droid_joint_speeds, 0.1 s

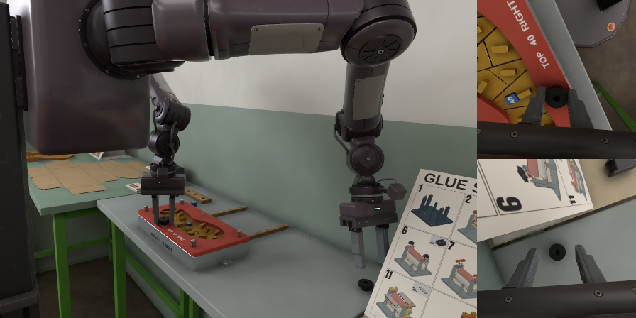R joints 98 37 -130 82 -68 4 -121, 508 -332 72, -7 -23 -97, -96 27 0, 50. L joints 93 35 -127 132 -60 -21 -123, 270 135 61, 0 0 -100, -84 54 0, 29. Torso joints 828. Base. Camera -119 -672 399, 61 77 -19, 79 -62 3

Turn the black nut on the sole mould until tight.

[-0.01, 0.00, 0.00, -0.01, 0.01, 0.00, -0.01, 0.54, 0.06, -0.07, -0.06, -0.04, 0.05, 0.10, -1.10, 1.00, 0.002, 0.000, 0.000, 0.00]
